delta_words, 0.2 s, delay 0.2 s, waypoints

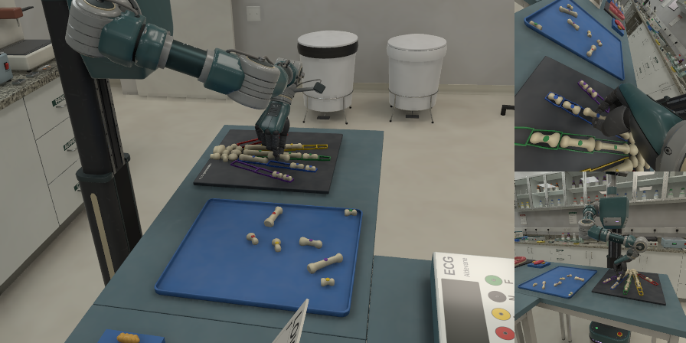R 17 637 1298, 0 100 0, -48 0 -88, 1, tips 16 35 124, 16 56 126, 7 45 63, -10 43 56, -22 41 51. Base. Camera 687, -3 47 88, 100 6 0

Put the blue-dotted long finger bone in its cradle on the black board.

R left 1 down 4 near 1 tipaway 0 close 1t501510497i502490496m500499500r500500500l500500500 B500501500
